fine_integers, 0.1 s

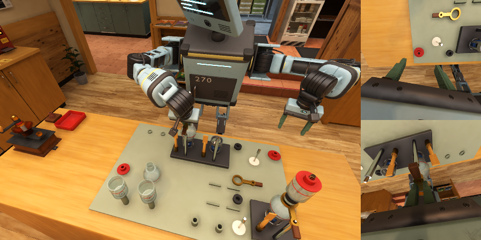R 475 -70 235, -49 0 -87, 0 -100 0, 13. L 421 352 240, 0 0 -100, -26 -96 0, 73. Base. Camera 1006 38 750, -71 -18 -68, -24 97 -1
47474,-7049,23451,-30359,-32,7962,1282,42124,35219,24016,31108,-4189,12,7259,0,0,0

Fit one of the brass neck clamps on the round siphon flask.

47469,-6944,22738,-30267,-39,8237,0,42117,35218,23970,31108,-4187,8,7259,-3,6,2
